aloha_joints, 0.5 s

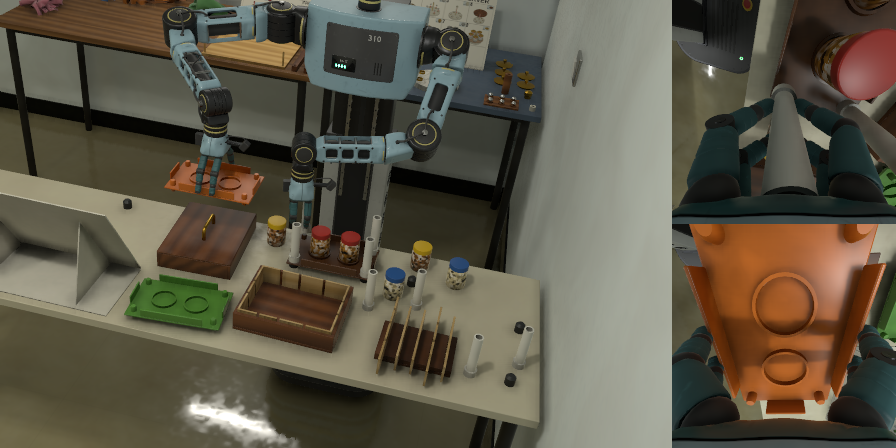R joints 83 70 -100 113 81 -76 44, 424 -302 191, 0 0 -100, 100 0 0, 112, tips 19 -77 124, 19 79 123, -19 79 123, -19 -77 124. L joints 51 1 -84 78 -129 87 93, 381 -78 82, 0 0 -100, 96 29 0, 16, tips 19 16 131, 19 -16 130, -19 -6 127, -19 6 127. Torso joints 800. Base. Camera 2051 293 1247, -82 -13 -56, -22 97 9
[0.890, 0.015, -1.461, 1.367, -2.259, 1.516, 1.621, 0.14, 0.019, 0.016, 0.131, 0.019, -0.016, 0.130, -0.019, -0.006, 0.127, -0.019, 0.006, 0.127, 1.456, 1.222, -1.742, 1.967, 1.420, -1.328, 0.766, 1.00, 0.019, -0.077, 0.124, 0.019, 0.079, 0.123, -0.019, 0.079, 0.123, -0.019, -0.077, 0.124, 0.800, 0.000, 0.000, 0.000]

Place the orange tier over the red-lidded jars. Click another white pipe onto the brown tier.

[0.871, 0.002, -1.480, 1.323, -2.282, 1.477, 1.619, 0.01, 0.019, 0.007, 0.128, 0.019, 0.000, 0.124, -0.019, -0.002, 0.125, -0.019, 0.001, 0.125, 1.457, 1.222, -1.742, 1.968, 1.420, -1.329, 0.766, 1.00, 0.019, -0.054, 0.132, 0.019, 0.043, 0.134, -0.019, 0.034, 0.134, -0.019, -0.042, 0.134, 0.800, 0.000, 0.000, 0.000]
